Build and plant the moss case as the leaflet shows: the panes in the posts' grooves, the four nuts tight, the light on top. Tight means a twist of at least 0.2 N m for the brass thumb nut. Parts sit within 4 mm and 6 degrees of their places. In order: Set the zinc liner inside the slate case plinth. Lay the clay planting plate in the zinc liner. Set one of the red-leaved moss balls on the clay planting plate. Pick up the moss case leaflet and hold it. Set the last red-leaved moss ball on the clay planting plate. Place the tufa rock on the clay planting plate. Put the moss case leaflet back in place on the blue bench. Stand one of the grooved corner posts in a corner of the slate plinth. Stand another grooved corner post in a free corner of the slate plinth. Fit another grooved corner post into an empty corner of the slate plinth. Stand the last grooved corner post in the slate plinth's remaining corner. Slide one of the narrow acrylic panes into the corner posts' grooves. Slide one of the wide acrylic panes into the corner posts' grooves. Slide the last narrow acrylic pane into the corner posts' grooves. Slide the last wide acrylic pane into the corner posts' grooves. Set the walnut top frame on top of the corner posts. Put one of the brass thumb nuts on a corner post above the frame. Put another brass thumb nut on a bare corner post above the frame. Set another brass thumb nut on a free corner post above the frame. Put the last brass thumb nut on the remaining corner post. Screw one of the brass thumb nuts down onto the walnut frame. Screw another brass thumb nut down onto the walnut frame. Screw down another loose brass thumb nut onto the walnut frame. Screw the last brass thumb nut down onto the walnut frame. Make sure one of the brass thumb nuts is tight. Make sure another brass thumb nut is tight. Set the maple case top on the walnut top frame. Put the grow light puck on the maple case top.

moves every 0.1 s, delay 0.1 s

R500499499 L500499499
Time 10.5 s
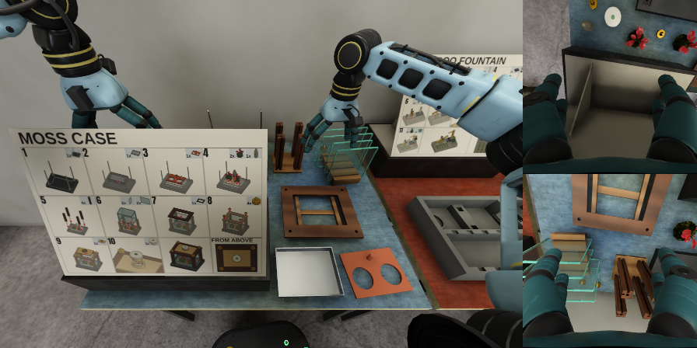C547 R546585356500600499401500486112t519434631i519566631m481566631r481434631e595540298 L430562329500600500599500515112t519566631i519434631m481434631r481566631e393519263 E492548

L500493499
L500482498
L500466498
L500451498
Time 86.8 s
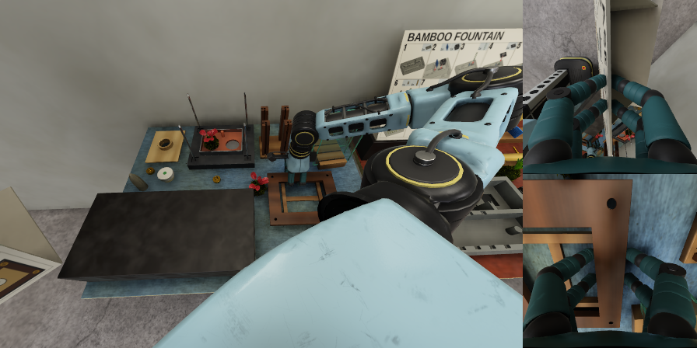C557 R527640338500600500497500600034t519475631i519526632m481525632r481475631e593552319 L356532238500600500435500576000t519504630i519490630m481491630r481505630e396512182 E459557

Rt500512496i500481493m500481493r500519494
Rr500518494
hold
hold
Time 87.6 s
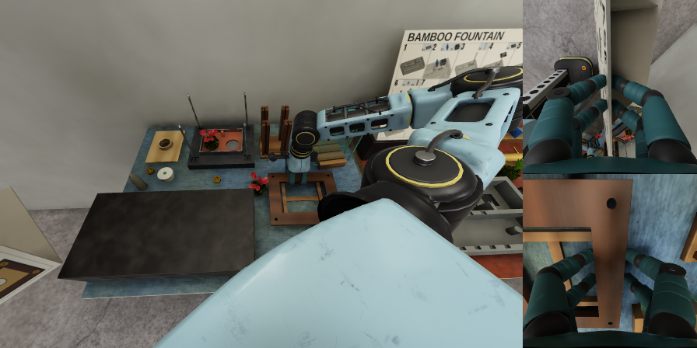C557 R528640338500600500497500600032t519476630i519524631m481524631r481476631e594551318 L356532238500600500435500576000t519504630i519490630m481491630r481505630e396512182 E459557

R516499499
hold
hold
hold
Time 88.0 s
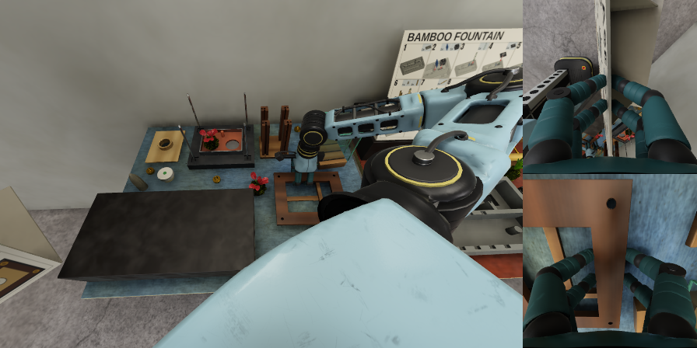C557 R532640338500600500498500600032t519476630i519524631m481524631r481476631e596550314 L356532238500600500435500576000t519504630i519490630m481491630r481505630e395512182 E459557

hold
hold
Rt500508498i500487496m500487496r500514496
R501499500501500501500t500503499i500496499m500496499r500505499
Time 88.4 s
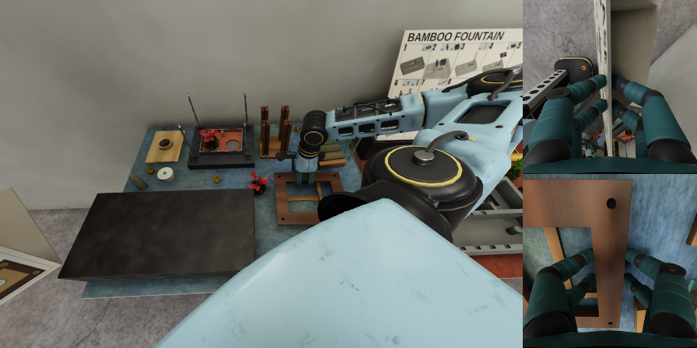C557 R533640338500600500498500600032t519476630i519524631m481524631r481476631e597550314 L356532238500600500435500576000t519504630i519490630m481491630r481505630e396512182 E459557

Rt500499500i500501500m500501500r500499500
Rt500497500i500503500m500503500r500497500
R500500499500500500500t500495500i500504500m500505500r500495500
Rt500491500i500509500m500509500r500491500
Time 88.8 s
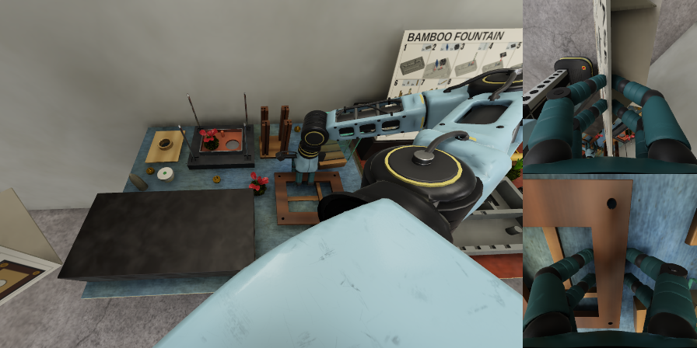C557 R533640338500600500498500600036t519474630i519526631m481526631r481474631e597550314 L356532238500600500435500576000t519504630i519490630m481491630r481505630e395512182 E459557

Rt500493500i500507500m500507500r500493500
hold
hold
hold
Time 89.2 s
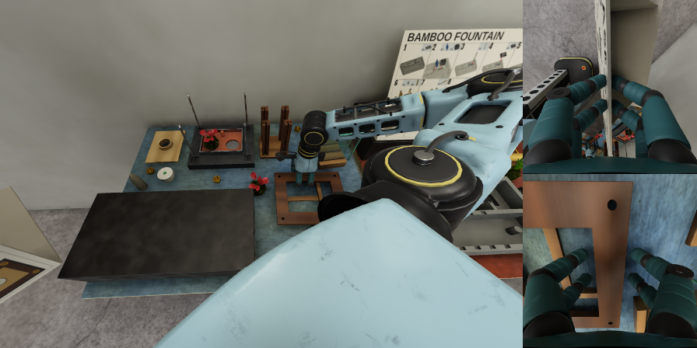C557 R533640338500600500498500600051t519466630i519533631m481533631r481467631e597550314 L356532238500600500435500576000t519504630i519490630m481491630r481505630e395512182 E459557

R501488499t500494500i500506500m500506500r500494500e504500495
R501476499t500492500i500508500m500509500r500492500e507499491
R501465499e510499486
R499461499500498500500
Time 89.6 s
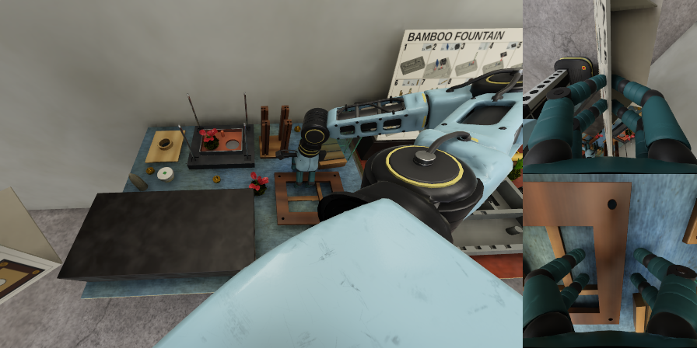C557 R533637338500600500498500600060t519461630i519538631m481538631r481462631e598549313 L356532238500600500435500576000t519504630i519490630m481491630r481505630e396512182 E459557

R490465496500486500500m500502500
R478473493500472500500
R465487489500458500500
R458500487500450500500
